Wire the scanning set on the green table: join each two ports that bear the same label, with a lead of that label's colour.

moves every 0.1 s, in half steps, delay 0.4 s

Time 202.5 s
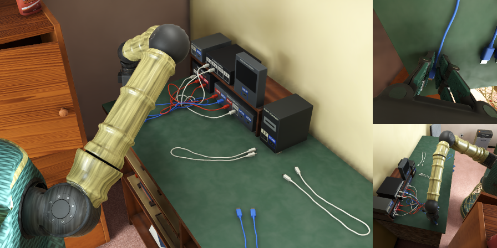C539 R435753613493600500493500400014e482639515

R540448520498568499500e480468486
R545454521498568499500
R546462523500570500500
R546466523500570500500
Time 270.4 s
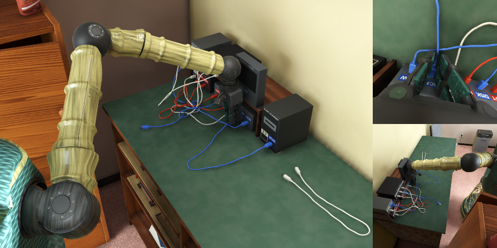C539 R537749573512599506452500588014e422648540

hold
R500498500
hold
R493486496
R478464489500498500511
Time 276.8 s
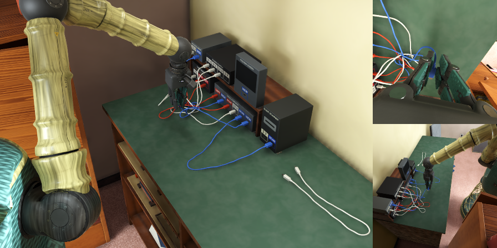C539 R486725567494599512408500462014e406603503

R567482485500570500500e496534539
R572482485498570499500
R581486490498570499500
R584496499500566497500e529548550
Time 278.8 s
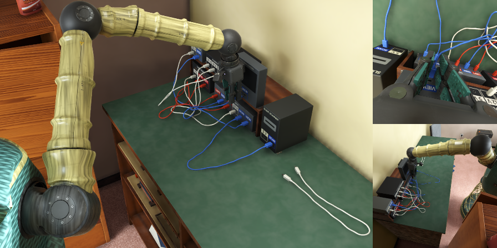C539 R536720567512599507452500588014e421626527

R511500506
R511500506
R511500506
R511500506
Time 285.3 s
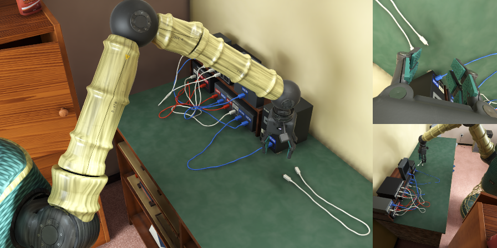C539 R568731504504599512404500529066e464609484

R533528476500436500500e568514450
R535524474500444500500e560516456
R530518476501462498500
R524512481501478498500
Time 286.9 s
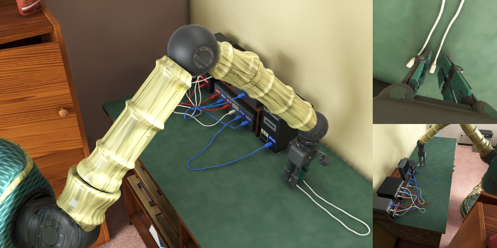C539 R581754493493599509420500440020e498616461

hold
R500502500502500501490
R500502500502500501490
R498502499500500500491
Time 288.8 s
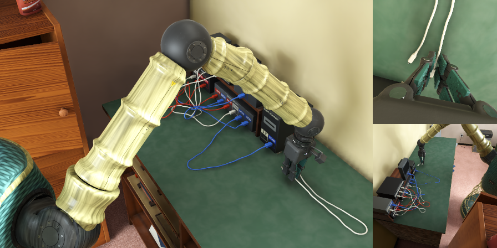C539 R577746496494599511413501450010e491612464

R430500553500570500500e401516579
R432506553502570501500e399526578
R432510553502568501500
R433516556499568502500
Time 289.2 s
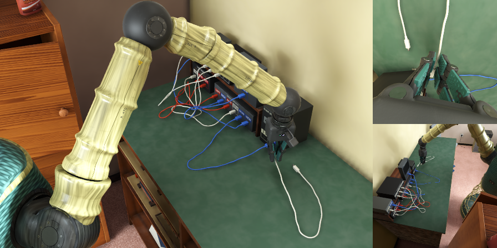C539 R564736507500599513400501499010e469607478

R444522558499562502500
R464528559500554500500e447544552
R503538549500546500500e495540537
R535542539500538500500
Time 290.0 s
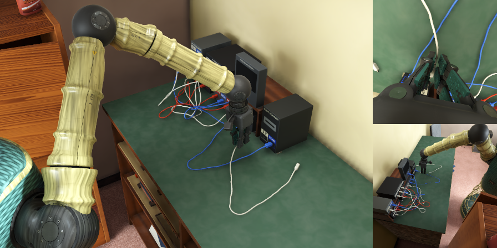C539 R541744531511599507442501582010e435622508

hold
hold
R500498500
R502498504
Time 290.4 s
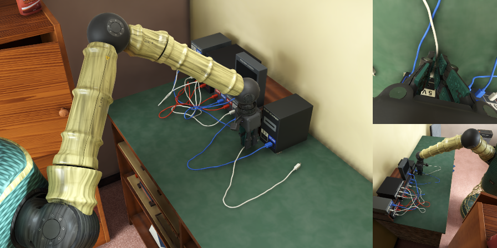C539 R549749536512599507452500588010e441629512

R505498509
R506500508
R509500505
R509498505
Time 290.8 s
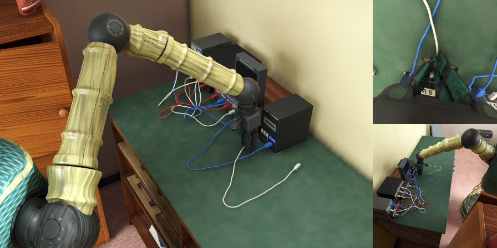C539 R549749537512599507452500588010e441629512

R509498505
R507500504
R507500504
R509500505
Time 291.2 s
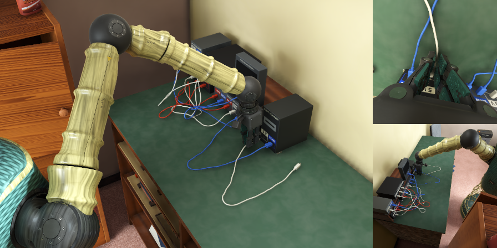C539 R550749538512599507452500588010e442630512

R509500505
R509500505
R509498505
R509498505
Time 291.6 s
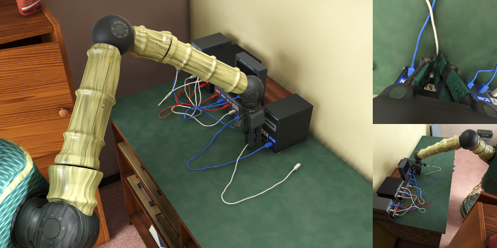C539 R552749539512599507452500588010e444630512

R511500506
R511500506
R509500508
R511500509
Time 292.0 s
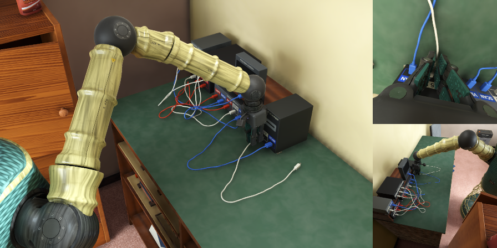C539 R554749540512599506452500588010e446632513

R514500509
R500500500501500498500
R500500500
hold
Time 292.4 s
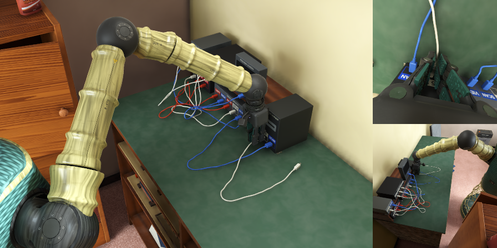C539 R555749541511599506452500588010e447632513

hold
hold
hold
R500500500501500498511
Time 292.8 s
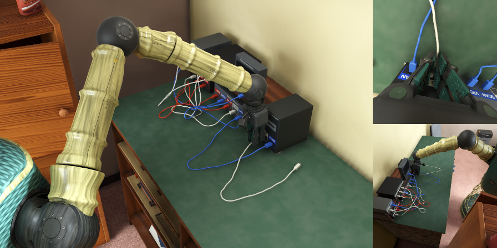C539 R555749541512599506452500588010e447632512

hold
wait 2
R496490499
R485472493
R473460483500498500504
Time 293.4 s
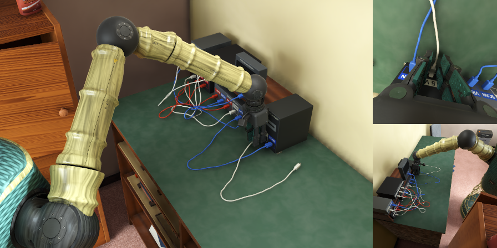C539 R556749541512599507452500588022e447632512

R462458474500496500500
R473468464500492500522e473466480
R505482450499488502500
R540492440499484502529
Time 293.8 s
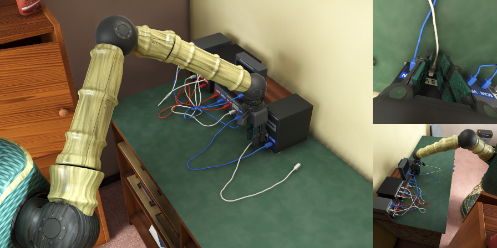C539 R554747540512599507452500588022e445630511

R566498430499480502500
R578502425499478502500e588486456
R584506430499476502500e593496457
R587510439500478500500e594502459
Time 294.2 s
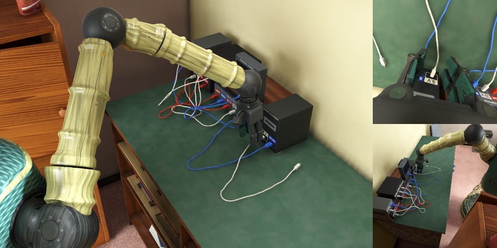C539 R550739532512599508447500585045e441622506

R586514449500484500500e586512465
R575516463498490499500e573518475
R553516477500494497500e552518484
R531510484501496498500e530512491
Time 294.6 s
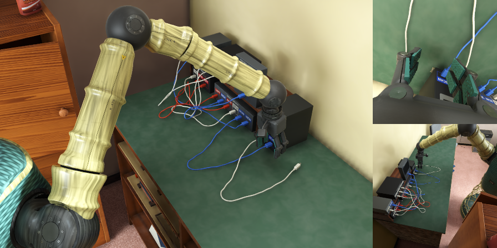C539 R567740516509599508433500574066e460618497

R512504492e514506496
Re501500498
hold
hold
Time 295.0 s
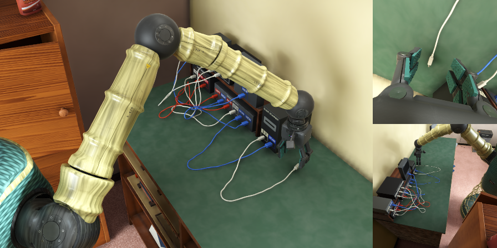C539 R583743507508599509426500568066e477622490

hold
R496520505496506502460
R492540506492510506460
R494548508494508508460
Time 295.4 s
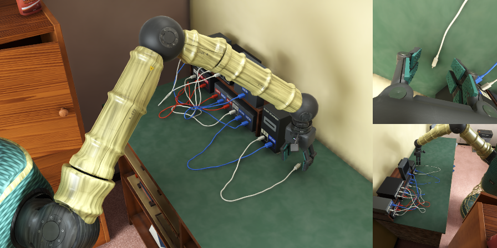C539 R585744506509599510426500567066e479622490

R497542503497504503468
R498528499499502502500
R497516500
hold
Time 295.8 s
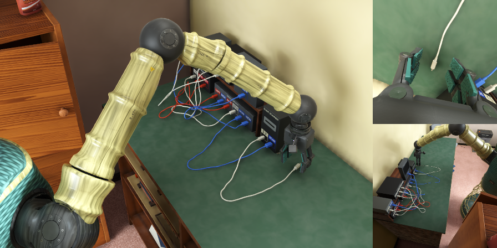C539 R584748507507600506429500570052e479626493

hold
R498502499501500498479
hold
R499502502500500500500
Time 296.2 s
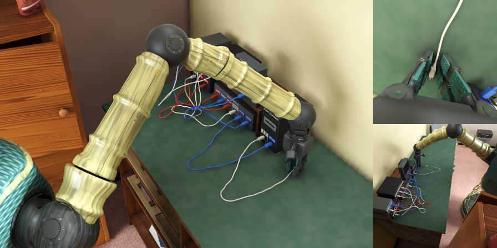C539 R584756508505600505430500572021e482630495

hold
hold
hold
R481482497
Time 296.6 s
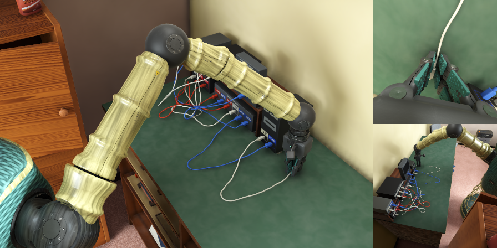C539 R584756507505600505430500572010e482630495

R463464495e460468501
R447446492500502500500e445458501
R440438494e434454498
R441426505499504502500e426454498
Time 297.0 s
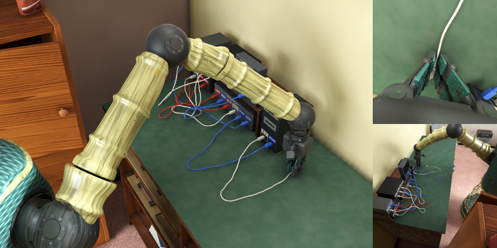C539 R583756507505600505430500572010e482630495

R441412524499504502500e417458503
R438412547499506502500e410470511
R432422566499506502500e409482518
R434436580500506500500e413494527
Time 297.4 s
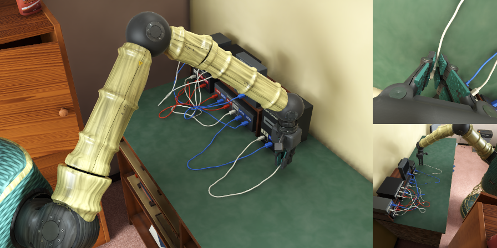C539 R572744506506600505431500573010e470621494

R433446587500508500500
R419456578499508502500
R405462567499508502500e416484498
R396468559502508501500e432458467
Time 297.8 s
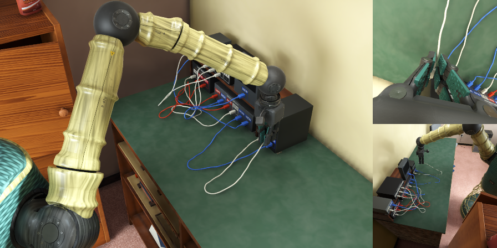C539 R556724520506600504435500576010e446614498

R395474558502508501500e455442445
R400482568502506501500e476446441
R409490581500506500500e494460451
R418494593499508502500e505480473
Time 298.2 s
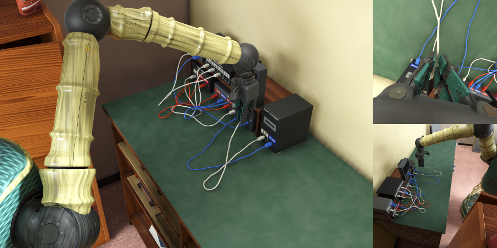C539 R539717534506600503439501580010e432613500

R428496602502508501500e503500500
R436500605502508501500e507510511
R439502605502506501500e518512515
R450502594502506501500e519516518
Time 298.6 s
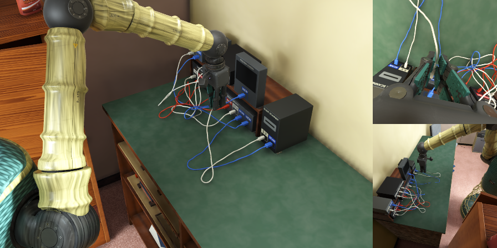C539 R515713553507600503445502583010e424602488

R468506583
R505514572502504501500
R544522563
R575528554503502500500
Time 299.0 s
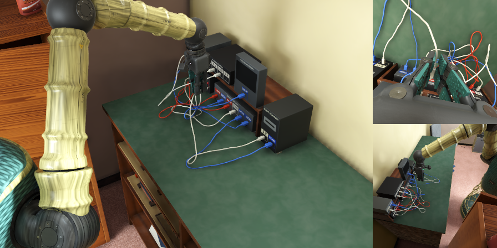C539 R503713573506600502449501586010e425604491

R584528546503502500500
R567520535
R546514523
R524506509
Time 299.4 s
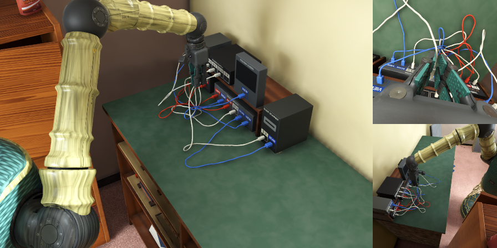C539 R507717589506600502451501587010e431612499

hold
hold
hold
hold
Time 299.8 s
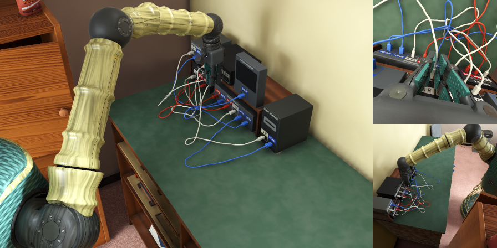C539 R520721596506600503452500588010e444622506

R504498501
R509498502
R512498502
R510500503
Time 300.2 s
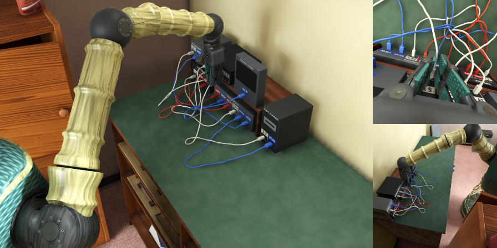C539 R520721596506600503452500588010e445623506

R507500504
R507498504
R509498505
R511498506
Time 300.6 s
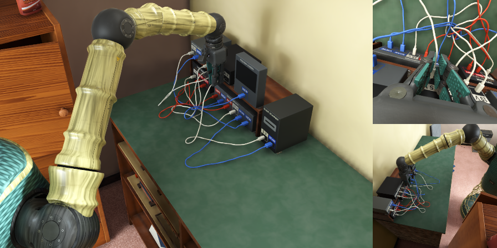C539 R522721596506600503452500588010e446623506

R512498507
R512498507
R512498507
R514498509
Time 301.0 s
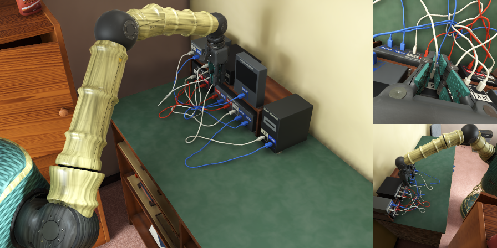C539 R523721597505600502452500588010e448625507

R500500500501500498500
hold
hold
hold
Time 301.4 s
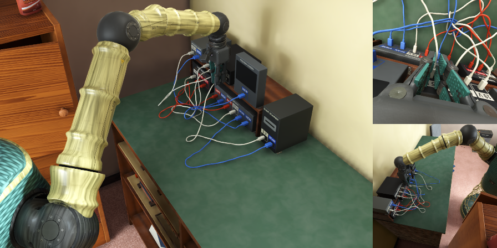C539 R524721598505600502452501588010e450626508

hold
hold
R500500500
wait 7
R500500500500500500512
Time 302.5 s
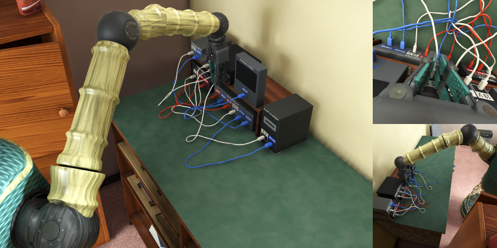C539 R524721598506600503452500588010e449625507

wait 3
R496494499
R485476493501500498500
R467460483502500494529
R439454467508500484500
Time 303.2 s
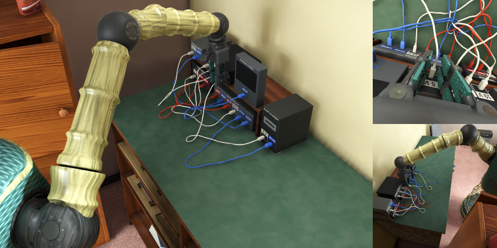C539 R525721598506600503452500588022e449625507

R427462460513500475500
R451478472510500482500e439448457
R486494491e518470466
Re551482473
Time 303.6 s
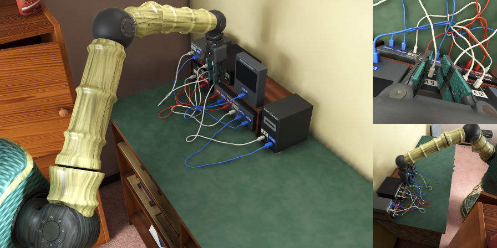C539 R520716595509599505452500588034e438617502

R504502501e556484474
Re554486472
Re554488472
Re554492472
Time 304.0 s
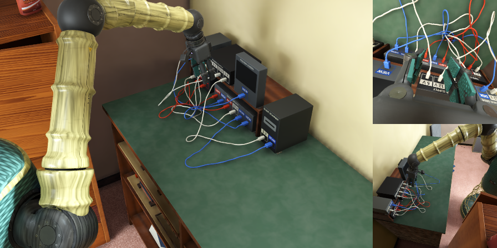C539 R512712590519598511452500588051e435608494

Re557494472
R489482494504500493540e522480467
R468444479515500476540
R454412467522500461540
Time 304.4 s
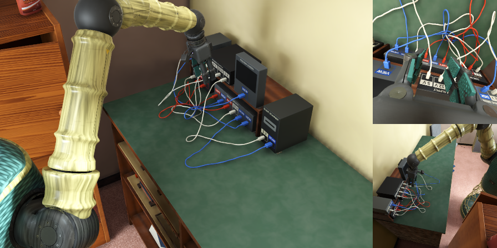C539 R511712590519598510452500588051e443606490

R458396465522500458540
R473408473517500467522
R490436481511500481500
R496460489505500491500
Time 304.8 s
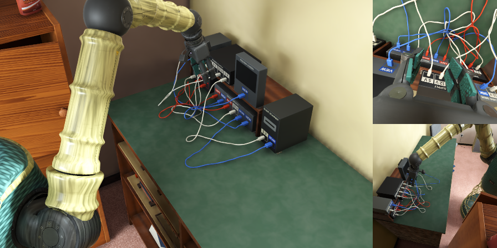C539 R508705588531594517452500588079e435596479

R495480496
hold
hold
hold
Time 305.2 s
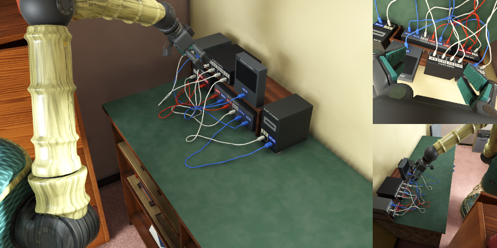C539 R503688582549583527452500588112e417591472

hold
hold
hold
hold
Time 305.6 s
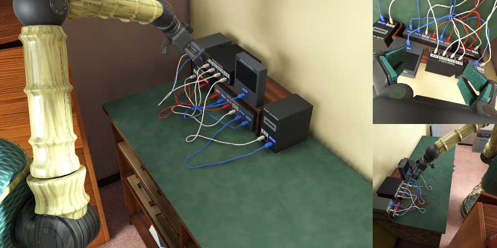C539 R502686582550582528452500588112e415591471

hold
hold
hold
hold
